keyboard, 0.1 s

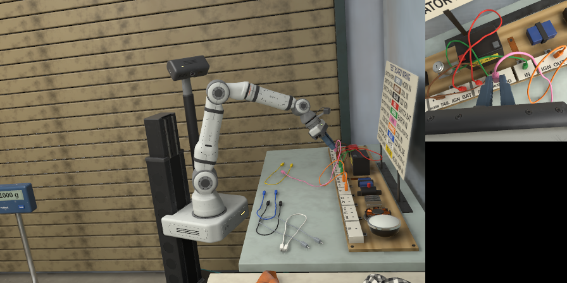R 465 568 1888, 55 82 -16, -43 11 -90, 11. Base. Camera 1534, -3 25 97, 99 12 0

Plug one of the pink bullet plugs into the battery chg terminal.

> d8 f12 s5 k3 q2 l2 x11
